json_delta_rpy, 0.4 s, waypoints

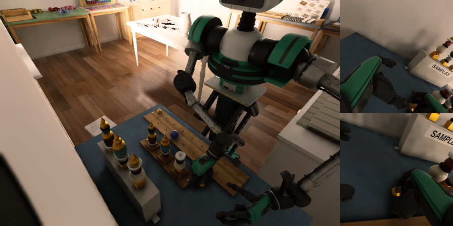R 463 208 -3, 13 23 -96, 92 -39 3, 9, tips 17 29 106, 19 64 107, 6 44 66, -10 41 59, -21 40 53. L 484 320 89, 31 -89 -34, -94 -33 1, 96, tips 16 12 123, 24 -106 124, 6 -107 125, -10 -40 66, -21 -39 59. Base. Camera 797 381 702, -50 -56 -66, -75 66 1

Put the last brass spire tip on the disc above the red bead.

{"right": {"position": {"x": 0.2, "y": -0.2, "z": 40.9}, "grip": 0.00, "thumb": {"thumb_x": 1.1, "thumb_y": 13.4, "thumb_z": -5.7}, "index": {"index_x": 1.1, "index_y": -13.1, "index_z": -6.7}, "middle": {"middle_x": 0.0, "middle_y": 1.0, "middle_z": -3.0}, "ring": {"ring_x": -1.0, "ring_y": 1.5, "ring_z": -1.9}, "little": {"little_x": 0.0, "little_y": 1.0, "little_z": -1.6}}, "left": {"position": {"x": 0.1, "y": 0.1, "z": -0.1}, "grip": 0.73, "thumb": {"thumb_x": -0.7, "thumb_y": -19.8, "thumb_z": 1.7}, "index": {"index_x": -0.1, "index_y": 16.5, "index_z": 1.6}, "middle": {"middle_x": 0.0, "middle_y": 17.6, "middle_z": 0.0}, "ring": {"ring_x": 0.0, "ring_y": 0.1, "ring_z": 0.0}, "little": {"little_x": 0.2, "little_y": 0.0, "little_z": 0.1}}, "base": {"forward": 0.1, "left": 0.1, "turn_left": 0.0}}
